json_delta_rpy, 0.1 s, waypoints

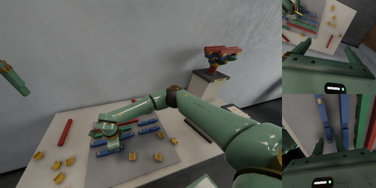R 403 0 73, 1 -2 -100, 99 -11 1, 36. L 471 253 439, 0 0 -100, 0 100 0, 110. Base. Head -23 38. Camera 141 -30 599, 73 -31 -61, -39 -92 0

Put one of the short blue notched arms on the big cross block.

{"right": {"position": {"x": 0.2, "y": -2.7, "z": 0.4}, "rotation": {"roll": 0.1, "pitch": -0.2, "yaw": 0.3}}, "left": {"position": {"x": -0.1, "y": -3.3, "z": 0.7}, "rotation": {"roll": 0.2, "pitch": -0.2, "yaw": 0.0}}, "base": {"forward": 1.3, "left": 8.0, "turn_left": 0.0}}
